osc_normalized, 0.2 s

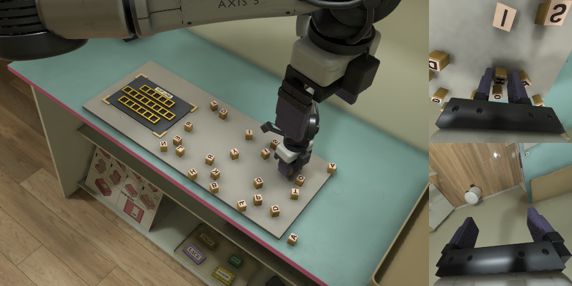R 607 6 688, 0 0 -100, 0 100 0, 94. L 361 394 41, 0 1 -100, 8 100 1, 31. Base. Camera 825 -394 1082, -47 48 -74, 67 74 6

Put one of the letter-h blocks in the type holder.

[0.000, 0.000, 0.000, 0.000, 0.000, 0.000, -1.00, 0.000, 0.001, 0.000, -0.012, -0.007, -0.014, 0.99, 0.000, 0.000, 0.000]
